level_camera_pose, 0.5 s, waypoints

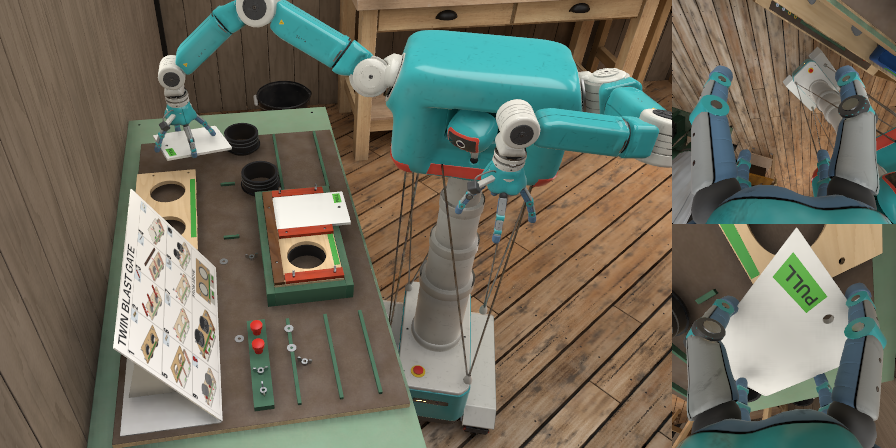R -395 1021 1480, 2 100 2, -49 0 87, 117, tips 0 -65 123, 81 0 119, 0 65 123, -80 0 120. L 341 841 983, 0 100 0, -99 0 16, 126, tips 0 73 123, 73 0 123, 0 -73 123, -73 0 123. Base. Camera 1135, 1 67 75, 100 -2 0
R401755620502600502451500587117t500500500i500500500m500500500r500500500 L585710496500600500401500516126t500500500i500500500m500500500r500500500 B500500500

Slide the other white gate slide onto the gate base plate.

R416750593502600503410500544102t500537500i495500502m500445492
